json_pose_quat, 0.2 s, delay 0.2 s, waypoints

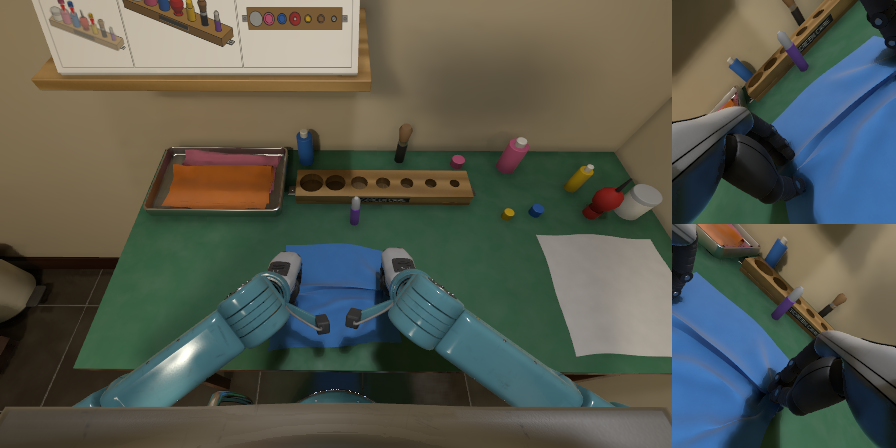R 359 -98 793, 2 0 -100, 100 -6 2, 0, tips 15 42 123, 22 47 125, 8 51 125. L 359 83 775, 0 0 -100, -100 3 0, 26, tips 15 -25 125, 21 -64 125, 4 -67 125. Base. Head 0 57. Camera 133 0 1362, 54 0 -84, 0 -100 0
{"right": {"position": [0.359, -0.098, 0.793], "rotation": [0.006, 0.727, 0.687, 0.006], "gripper": 0.000, "thumb": [0.015, 0.042, 0.123], "index": [0.022, 0.047, 0.125], "middle": [0.008, 0.051, 0.125]}, "left": {"position": [0.359, 0.083, 0.775], "rotation": [0.002, 0.696, -0.718, 0.002], "gripper": 0.026, "thumb": [0.015, -0.025, 0.125], "index": [0.021, -0.064, 0.125], "middle": [0.004, -0.067, 0.125]}, "base": [0.000, 0.000, 0.000], "head": [0.000, 1.000]}

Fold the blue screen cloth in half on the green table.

{"right": {"rotation": [0.002, 0.723, 0.691, 0.003], "thumb": [0.020, 0.073, 0.106], "index": [0.017, 0.024, 0.112], "middle": [0.005, 0.040, 0.119]}, "left": {"position": [0.359, 0.084, 0.774], "rotation": [0.001, 0.696, -0.718, 0.001], "gripper": 0.014, "thumb": [0.015, -0.028, 0.124], "index": [0.021, -0.056, 0.125], "middle": [0.004, -0.057, 0.125]}, "base": [0.000, 0.001, 0.000], "head": [0.002, 1.000]}
